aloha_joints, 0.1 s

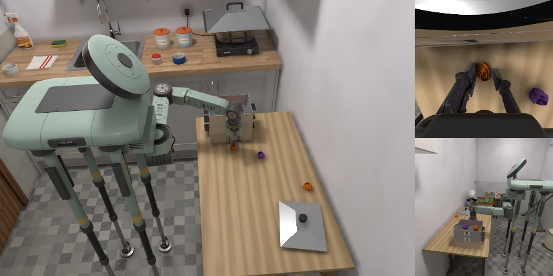R joints -95 99 93 119 89 84 68, 575 272 155, 1 10 -100, 100 -4 1, 35. Torso joints 601. Base. Camera 428 -971 1311, 1 75 -66, 100 -5 -4
[-1.656, 1.724, 1.632, 2.077, 1.560, 1.474, 1.195, 0.29, 0.601, 0.000, 0.000, 0.000]

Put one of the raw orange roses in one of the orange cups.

[-1.661, 1.743, 1.601, 2.077, 1.529, 1.490, 1.201, 0.27, 0.601, 0.000, 0.000, 0.000]
